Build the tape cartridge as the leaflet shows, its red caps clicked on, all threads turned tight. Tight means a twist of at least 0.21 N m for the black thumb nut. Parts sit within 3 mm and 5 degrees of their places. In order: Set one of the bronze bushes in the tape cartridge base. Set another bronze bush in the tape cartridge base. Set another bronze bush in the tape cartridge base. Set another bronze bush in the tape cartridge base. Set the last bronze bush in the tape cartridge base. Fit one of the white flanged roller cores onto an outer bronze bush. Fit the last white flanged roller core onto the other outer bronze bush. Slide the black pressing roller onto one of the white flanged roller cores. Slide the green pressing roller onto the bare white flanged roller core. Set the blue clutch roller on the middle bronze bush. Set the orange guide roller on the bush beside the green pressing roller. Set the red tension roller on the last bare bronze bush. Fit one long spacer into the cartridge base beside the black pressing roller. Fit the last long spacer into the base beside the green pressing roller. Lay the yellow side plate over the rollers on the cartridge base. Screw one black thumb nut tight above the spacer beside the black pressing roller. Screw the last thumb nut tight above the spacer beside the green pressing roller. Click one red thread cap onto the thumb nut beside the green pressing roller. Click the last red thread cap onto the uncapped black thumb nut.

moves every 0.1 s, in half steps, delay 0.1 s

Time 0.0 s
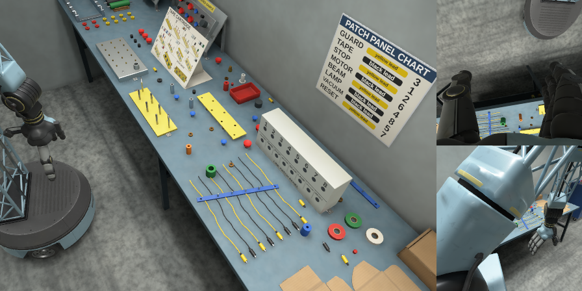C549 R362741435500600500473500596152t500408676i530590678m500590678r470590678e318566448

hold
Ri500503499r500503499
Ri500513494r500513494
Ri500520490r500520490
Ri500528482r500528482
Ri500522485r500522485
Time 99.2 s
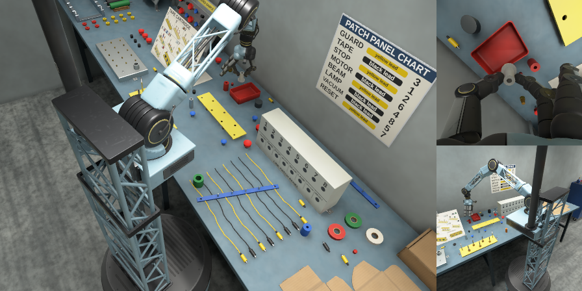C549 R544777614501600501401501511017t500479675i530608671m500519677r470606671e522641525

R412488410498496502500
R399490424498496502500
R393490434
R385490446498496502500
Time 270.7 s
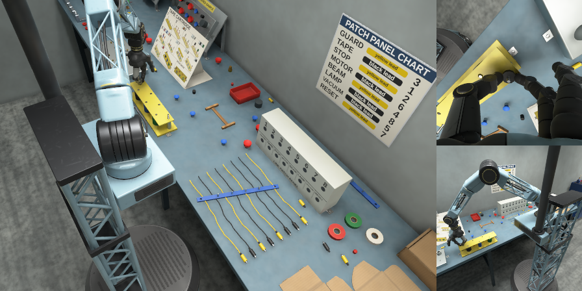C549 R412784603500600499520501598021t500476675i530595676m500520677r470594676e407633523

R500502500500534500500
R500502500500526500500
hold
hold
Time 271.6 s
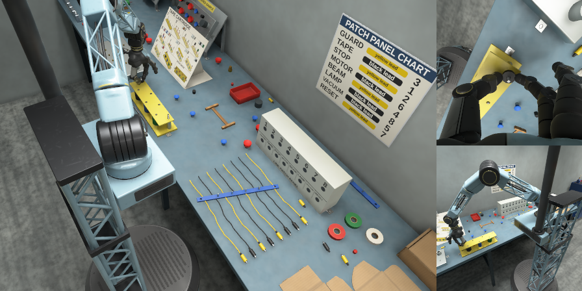C549 R412784603500600499544500590024t500474675i530595676m500521677r470594676e403634522

Rt500500499m500501500
Rt500499500i500502499m500501500r500502499
R500500500t500495500i500505497m500506500r500506498
Rt500493500i500516491m500507500r500517491
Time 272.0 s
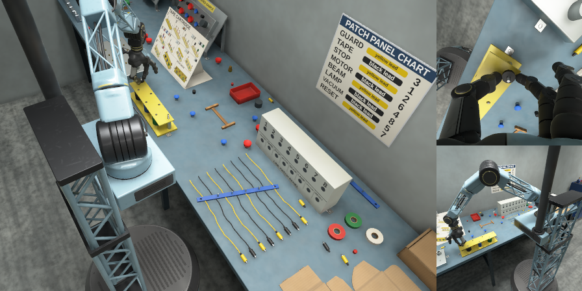C549 R412784604500600500544500590028t500472675i530595676m500524678r470595676e403634522

Rt500492500i500520488r500520489
Rt500497500i500518489r500519488
R500496498i500512492r500514490
R500490500i500509493m500501500r500510492
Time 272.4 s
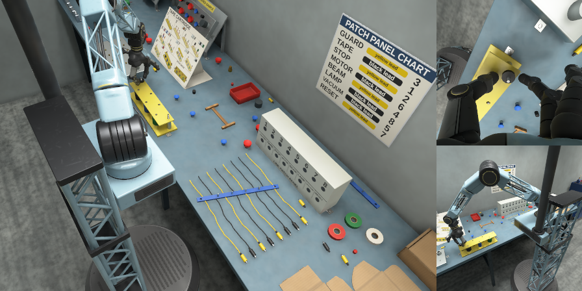C549 R412784604500600500544500590041t500466675i530615664m500530678r470616664e403634522

R500480500i500508494
R500468500
R512460492500504500500r500502498
R540464479500510500500
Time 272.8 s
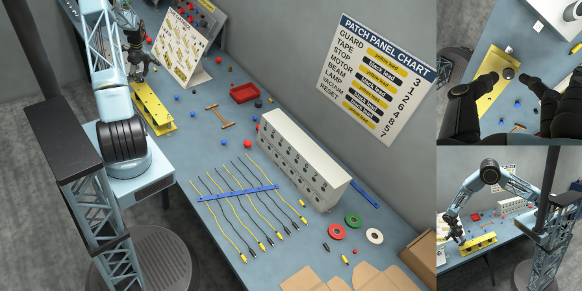C549 R412779604500600500545500589041t500466675i530625657m500531678r470624658e403632521

R573470463500518500500
R597472454500524500500
R609472446500528500500
R615472442500530500500e542456479
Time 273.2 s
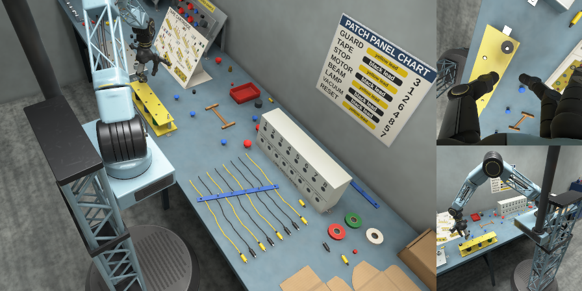C549 R427773596500600500557500582041t500466675i530625657m500531678r470625657e409623517

R615472440498530500500e542460479
R613472442498528500500
R615474442498528498500
R617474442500530498500
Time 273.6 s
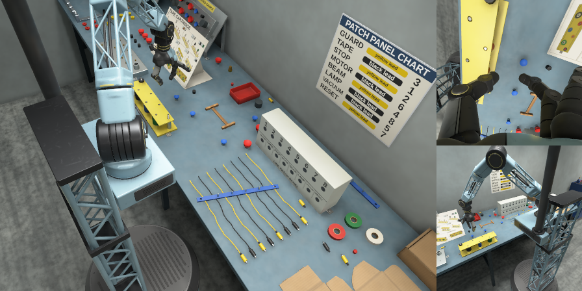C549 R447768585500600500571500571041t500466675i530625657m500531678r470625657e419614512

R613474442500530500500
R615474442498530500500
R615474444498530500500e542482483
R613476442498528498500e540484485
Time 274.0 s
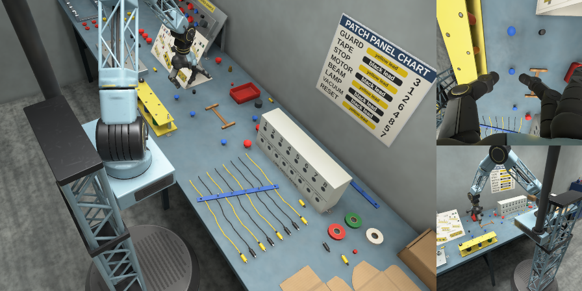C549 R474762571500600500586500551041t500466675i530625657m500531678r470625657e430608507

R613476442500528498500e542484485
R615476440500530500500
R615476442500530500500
R615476442498528498500
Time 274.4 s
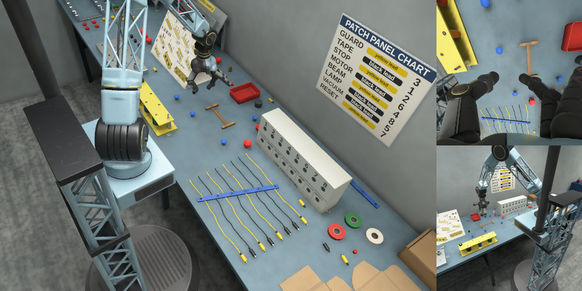C549 R497757558500600500595500532041t500466675i530625657m500531678r470625657e439604503

R613476442498528498500
R615476442500530500500
R615476442500530500500e548502493
R615478440500530500500e546506497
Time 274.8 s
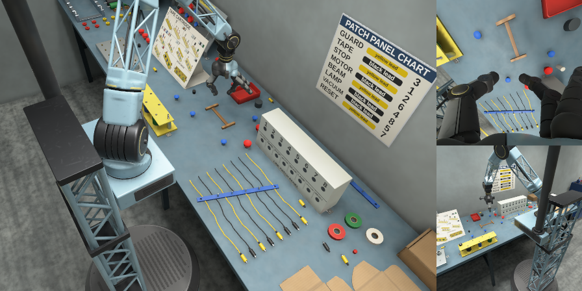C549 R520752546500600500599500512041t500466675i530625657m500531678r470625657e450603500

R613478442498528498500
R615478442498528498500
R615480442500530498500
R615486440500530500500
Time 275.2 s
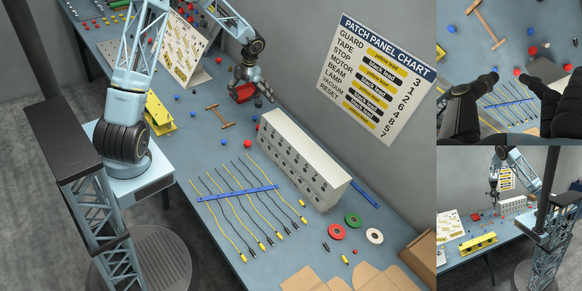C549 R544748534500600499600500491041t500466675i530625657m500531678r470625657e461604499

R615492440500530500500
R615498440500530500500e566532507
R615500440500530498500
R615502442500530498500
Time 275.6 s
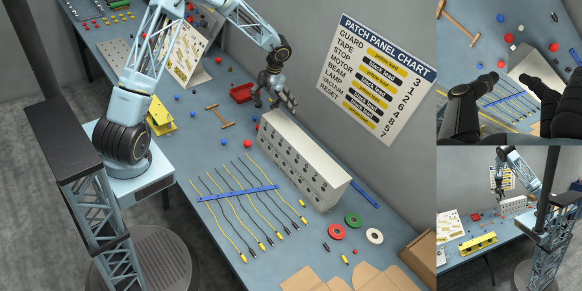C549 R567746521499600499595500469041t500466675i530625657m500531678r470625657e474609499

R615502440500530498500
R617502440500530498500
R617502440500530498500
R615502442500530498500e578552491
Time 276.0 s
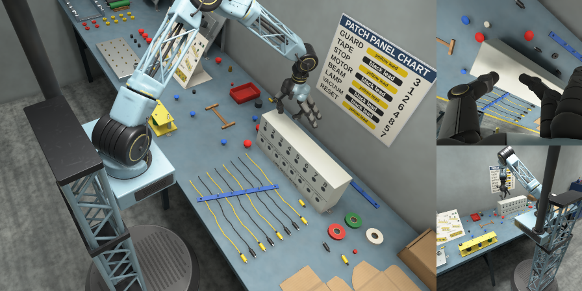C549 R591746509500600499586500450041t500466675i530625657m500531678r470625657e490617499

R615504440502530498500e580556487
R615504440502530498500
R611514442500528498500
R599544450500524498500
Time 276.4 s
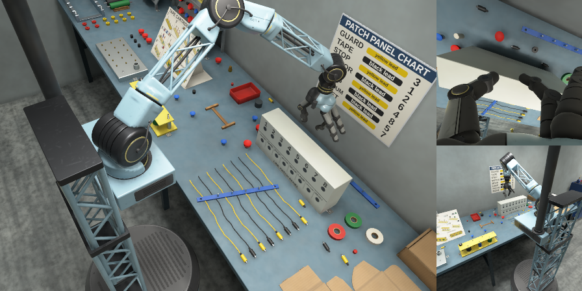C549 R615747496500600499573500432041t500466675i530625657m500531678r470625657e507629496

R585574456500522498500
R575594461502520498500
R567600465502518498500e568590481
R559600469500514498500e558590483
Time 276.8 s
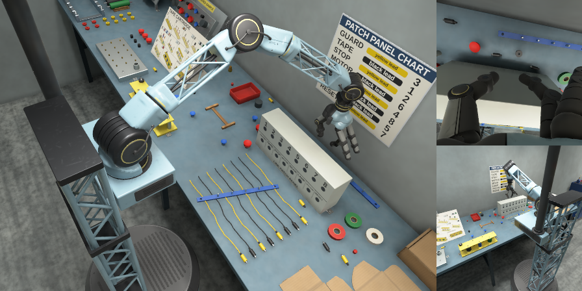C549 R632762487500600499562500422041t500466675i530625657m500531678r470625657e524645490

R542596479500510498500e546582487
R522596488502506498500e532566491
R504592496e518554500
R498576502e508540504
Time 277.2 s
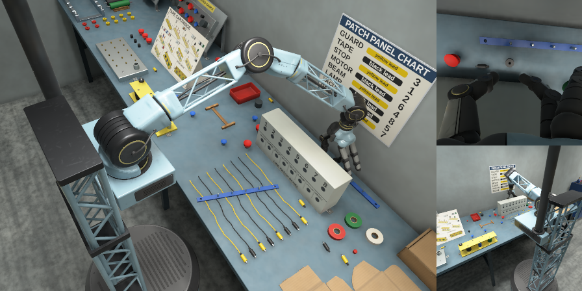C549 R640782482499600500557500418041t500466675i530625657m500531678r470625657e535663487

R498552504e504528504
R500522500e502512502
R500506498
hold
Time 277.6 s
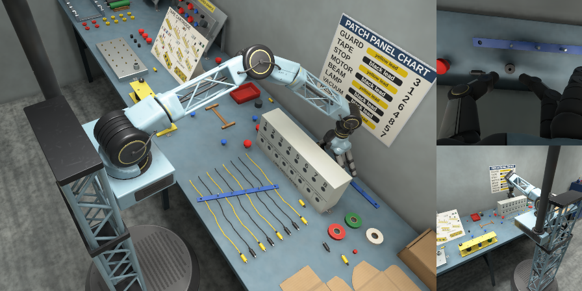C549 R640791483500600500557500418041t500466675i530625657m500531678r470625657e537670487

hold
hold
R498516496
R496536492
R496554492
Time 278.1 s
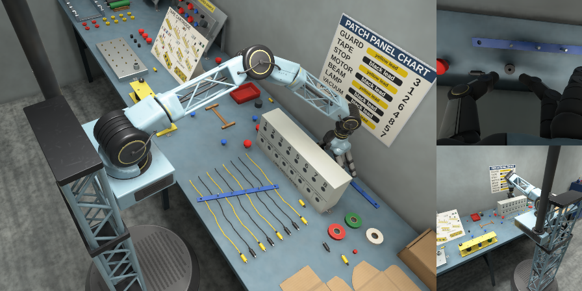C549 R639793482500600500557500418041t500466675i530625657m500531678r470625657e537670487

R500558496t500501500m500499500
R500546500t500504500m500496500
R500526500
Rt500504500m500496500
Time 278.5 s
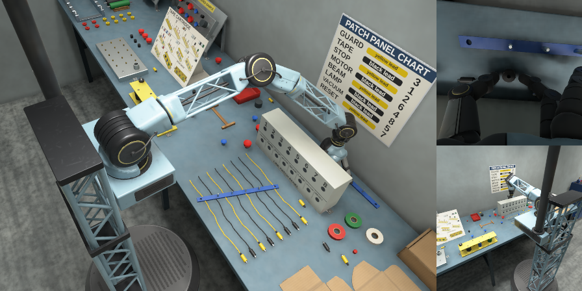C549 R639804482500600500557500418037t500468675i530625657m500529678r470625657e539677486

R498504498t500504500m500496500
Rt500504500m500496500
Rm500496500
Rt500504500m500496500
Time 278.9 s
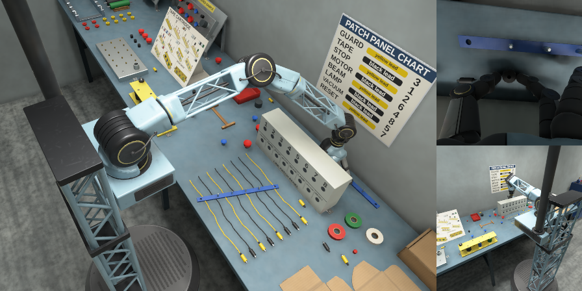C549 R639804482500600500557500418030t500471675i530625657m500525678r470625657e539677486

Rt500504500m500496500
Rm500496500
Rt500501500m500500501
Rt500502499i500499501m500496498r500498501
R502502500t500506498i500496504m500490496r500493506
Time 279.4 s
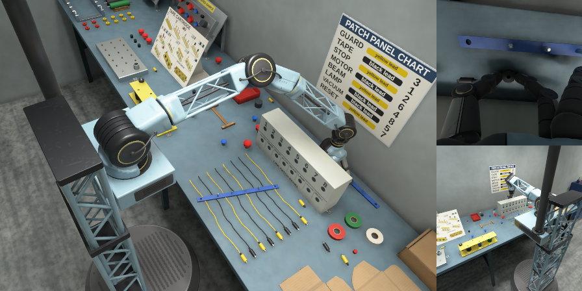C549 R639804482500600500557500418025t500473676i530625657m500522678r470625657e539677486

R502500500t500509497i500491507m500486495r500493506
Ri500491507r500492506
R500498498i500492506m500488496r500492506
R500496500i500492506r500492506
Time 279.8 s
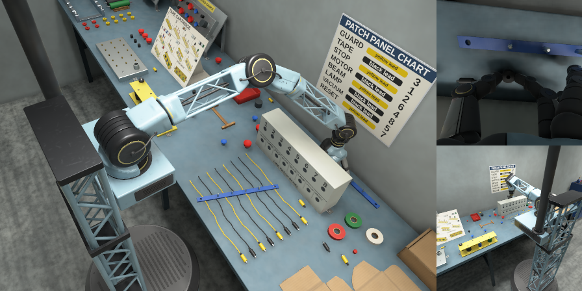C549 R639804482500600500557500418023t500474675i530616664m500520677r470616663e539677486

R500494500i500492505r500492505
Ri500492505r500492505
Ri500492505r500492505
Rt500509497i500492505r500492505
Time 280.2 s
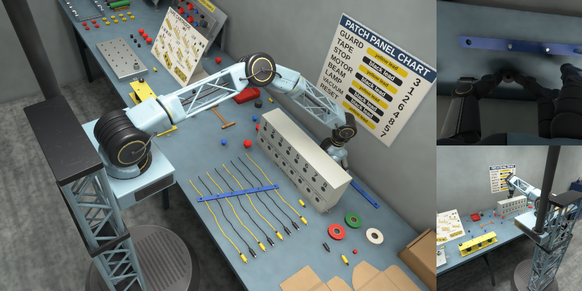C549 R639803481500600500557500418023t500474675i530607670m500520677r470607670e539676486

Ri500492504r500492504
R500498500i500495502r500492504
R500488500
R500474500i500496502r500496502
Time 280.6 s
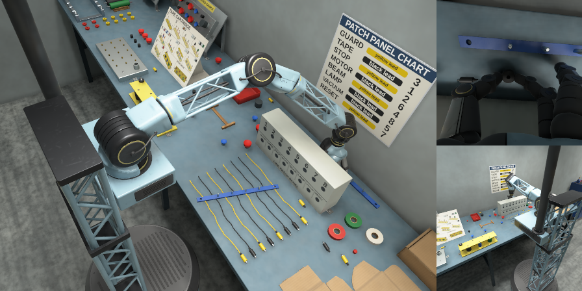C549 R639803481500600500557500418022t500474675i530598675m500520677r470598675e539676486

R500454500
R498436500
R500412500
R498398500e476440506
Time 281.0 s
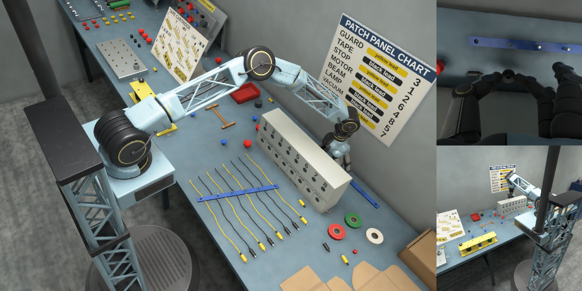C549 R639792481500600500557500418022t500474675i530595676m500520677r470595676e537670486

R500388502
R494390506500496502500
R477408528498472500500
R457432555498446500500
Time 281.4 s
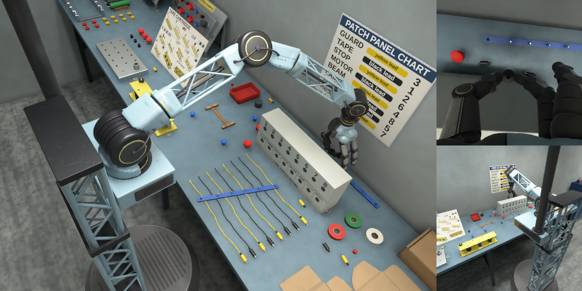C549 R639770482501600500559500419022t500474675i530595677m500520677r470595676e533657487

R445450581498432502500
R448452585500430502500e454454525
R447454581500432502500e452454523
R439452581500432502500
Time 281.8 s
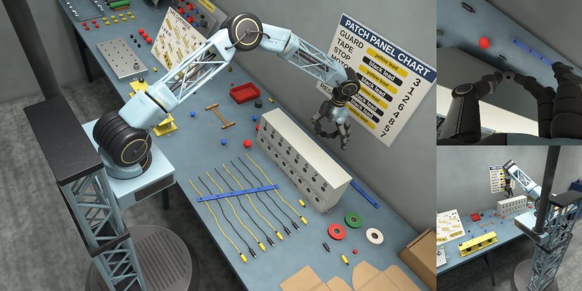C549 R628759498501600500589499455022t500474675i530595677m500520677r470595676e523645491

R431452581500430500500
R429454577500430500500
R429464577498432502500
R433474577498432502500
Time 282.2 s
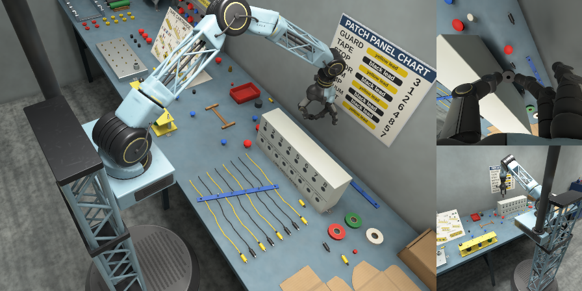C549 R614750514501600500600499504022t500474675i530595677m500520677r470595676e512633494

R429486575500432502500e458470511
R425492567500432502500
R419494561500432502500
R417496552500430500500
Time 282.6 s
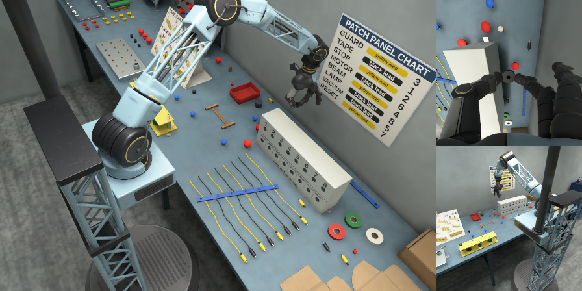C549 R600747529501600500586500551022t500474675i530595677m500520677r470595676e503626496

R413498544500430500500
R409498540500432502500
R407502534500432502500
R407506528500432502500e460464491
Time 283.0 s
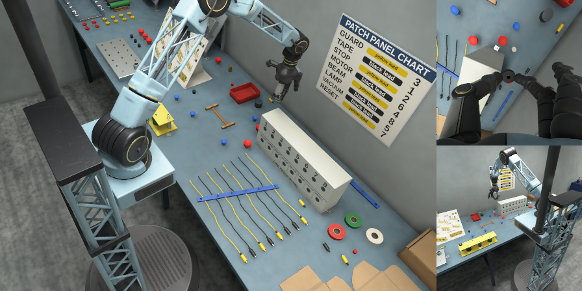C549 R581747539500600500551500586022t500474675i530595677m500520677r470595676e495617495

R404510524500432500500
R402514522498432500500
R404518516498430502500
R406520512500430502500
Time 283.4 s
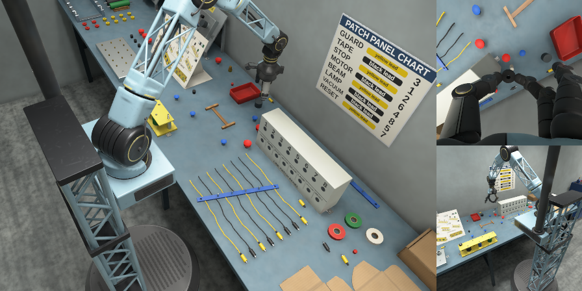C549 R562749544501600499504500600022t500474675i530595677m500520677r470595676e487610493

R406518508500432502500
R402518506500432500500
R402518504500432500500
R404520502500432502500
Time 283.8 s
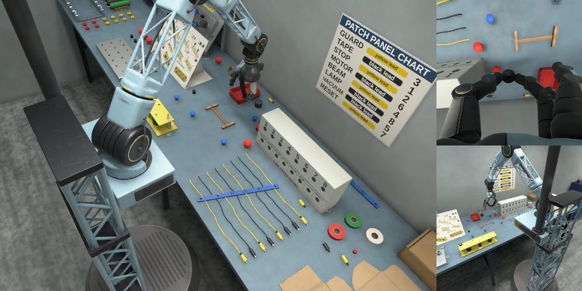C549 R542754546501600500455501589022t500474675i530595677m500520677r470595676e483605489

R404518498500432502500e480482490
R404520498500432502500
R402518496500430500500
R404520492500432500500
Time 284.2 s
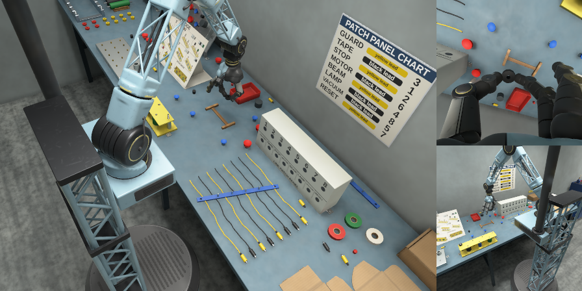C549 R524757547501600500422500562022t500474675i530595677m500520677r470595676e478601487

R404520492500432502500
R404520492498432502500
R404520490498430500500
R404520488500432500500
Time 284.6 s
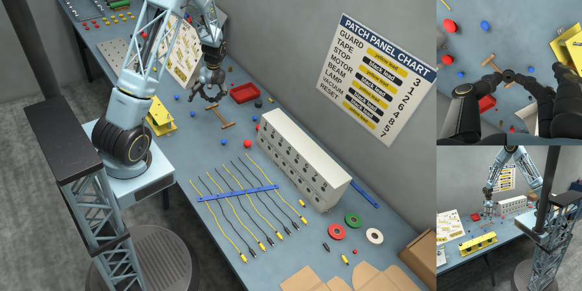C549 R502762545501600499401501511022t500474675i530595677m500520677r470595676e475598485

R404520486500432502500
R406522484500432502500e482498506
R406522484500432502500
R404522484500432502500
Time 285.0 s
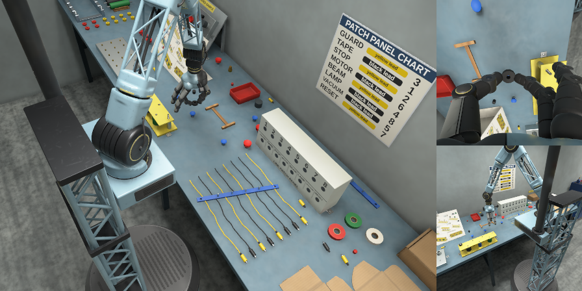C549 R482767543501600500408501462022t500474675i530595677m500520677r470595676e471597486

R406520482500432502500
R408522482500432502500
R410524482500436500500
R418524484500442500500
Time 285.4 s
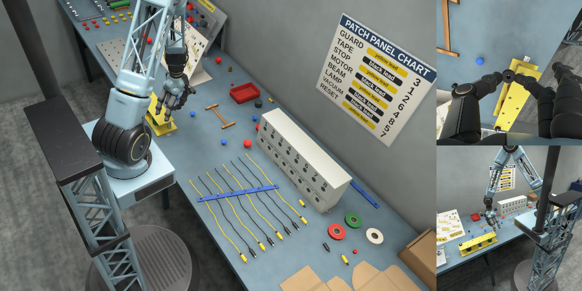C549 R463771540500600500437500423022t500474675i530595677m500520677r470595676e467598489

R436522487500454502500
R456516489500466502500
R478508494500482502500
R490502498
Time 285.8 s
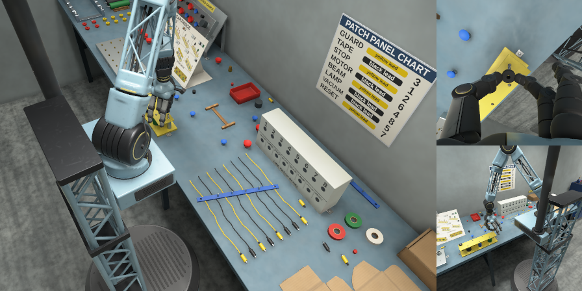C549 R451775537500600500463500407022t500474675i530595677m500520677r470595676e463600493

hold
hold
R508500498
R514502496
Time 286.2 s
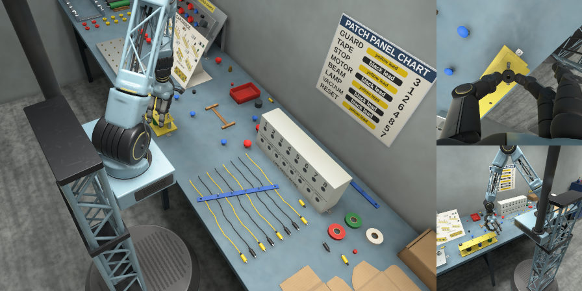C549 R450775537500600500464500407022t500474675i530595677m500520677r470595676e463600494

R516502494
R514502494
R510502496500500498500
R504504498
